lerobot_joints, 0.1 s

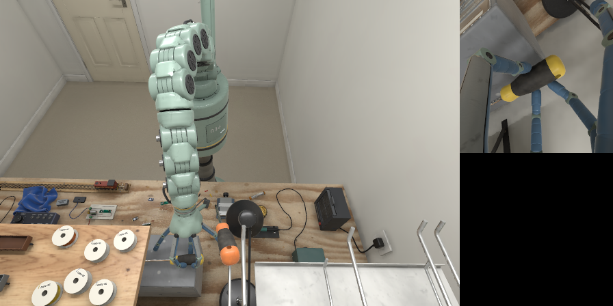R joints 31 17 13 20 -32 7 16, 495 -449 349, 32 -31 -90, 64 -62 44, 32, tips 0 -22 191, 105 -34 188, 14 19 191, -13 18 191, -113 -37 185. Torso joints 475. Camera 689 -498 1137, -41 44 -80, 70 71 3
{"j1.pos": 31.2, "j2.pos": 17.3, "j3.pos": 13.2, "j4.pos": 20.4, "j5.pos": -32.1, "j6.pos": 6.6, "j7.pos": 16.0, "grip.pos": 18, "thumb_x.pos": 0.0, "thumb_y.pos": -21.9, "thumb_z.pos": 190.9, "index_x.pos": 105.3, "index_y.pos": -34.2, "index_z.pos": 187.9, "middle_x.pos": 13.5, "middle_y.pos": 18.6, "middle_z.pos": 190.9, "ring_x.pos": -12.8, "ring_y.pos": 17.6, "ring_z.pos": 190.8, "little_x.pos": -112.8, "little_y.pos": -36.6, "little_z.pos": 185.1, "t1.pos": 475.4}

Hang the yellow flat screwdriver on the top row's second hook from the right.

{"j1.pos": 31.0, "j2.pos": 17.1, "j3.pos": 13.3, "j4.pos": 20.4, "j5.pos": -32.1, "j6.pos": 6.8, "j7.pos": 15.7, "grip.pos": 9, "thumb_x.pos": 0.0, "thumb_y.pos": -0.9, "thumb_z.pos": 182.9, "index_x.pos": 103.4, "index_y.pos": -33.2, "index_z.pos": 189.0, "middle_x.pos": 3.5, "middle_y.pos": 3.6, "middle_z.pos": 184.9, "ring_x.pos": -2.7, "ring_y.pos": 2.8, "ring_z.pos": 184.5, "little_x.pos": -110.3, "little_y.pos": -35.8, "little_z.pos": 185.8, "t1.pos": 475.4}
